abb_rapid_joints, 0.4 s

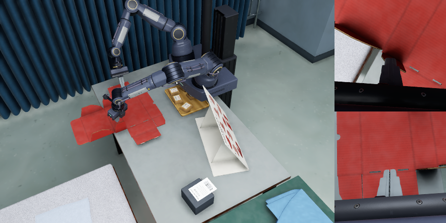R joints 24 51 31 94 -22 38 -79, 523 -109 888, 7 50 -86, 100 0 8, 0. L joints 12 62 24 61 -34 55 -49, 652 153 888, 13 -24 -96, -91 -42 -2, 0. Torso joints 542. Base. Camera 827 1350 2132, -26 -64 -72, -90 43 -6
T_ROB_R: MoveAbsJ [24.2,50.6,31.2,93.8,-21.7,38.2,-79.0], vmax, fine, tool0;
T_ROB_R: g_MoveTo 0.2;
T_ROB_L: MoveAbsJ [11.8,61.6,24.4,61.4,-33.5,55.5,-49.3], vmax, fine, tool0;
T_ROB_L: g_MoveTo 0.0;
Set_torso [541.9];
Set_base [0.0,0.0,0.0];

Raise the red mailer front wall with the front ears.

T_ROB_R: MoveAbsJ [14.5,40.3,20.1,121.0,-27.8,4.1,-71.0], vmax, fine, tool0;
T_ROB_R: g_MoveTo 61.9;
T_ROB_L: MoveAbsJ [6.6,61.5,19.4,62.7,-31.4,45.3,-27.1], vmax, fine, tool0;
